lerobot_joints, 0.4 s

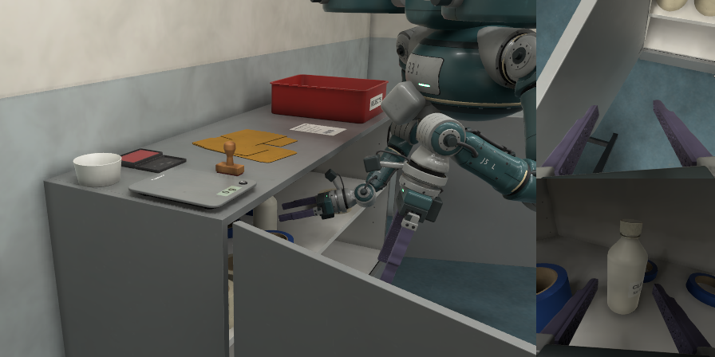R joints -16 19 -20 64 -106 -43 -37, 309 -341 91, 87 -40 -27, -42 -91 0, 80. L joints 14 36 1 108 40 -102 163, 361 304 250, 29 -7 -96, -45 -89 -7, 80. Torso joints 518. Camera 788 1005 659, -29 -91 -31, -95 30 1
{"right_j1.pos": -16.3, "right_j2.pos": 19.2, "right_j3.pos": -19.8, "right_j4.pos": 63.9, "right_j5.pos": -105.8, "right_j6.pos": -43.5, "right_j7.pos": -36.5, "right_grip.pos": 100, "left_j1.pos": 14.4, "left_j2.pos": 35.6, "left_j3.pos": 1.3, "left_j4.pos": 107.6, "left_j5.pos": 40.5, "left_j6.pos": -102.1, "left_j7.pos": 163.3, "left_grip.pos": 100, "t1.pos": 517.8}

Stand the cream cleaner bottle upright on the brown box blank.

{"right_j1.pos": -1.8, "right_j2.pos": 19.9, "right_j3.pos": -23.1, "right_j4.pos": 47.3, "right_j5.pos": -107.4, "right_j6.pos": -39.9, "right_j7.pos": -29.1, "right_grip.pos": 100, "left_j1.pos": 14.4, "left_j2.pos": 35.6, "left_j3.pos": 1.3, "left_j4.pos": 107.7, "left_j5.pos": 40.5, "left_j6.pos": -102.0, "left_j7.pos": 163.3, "left_grip.pos": 100, "t1.pos": 517.8}
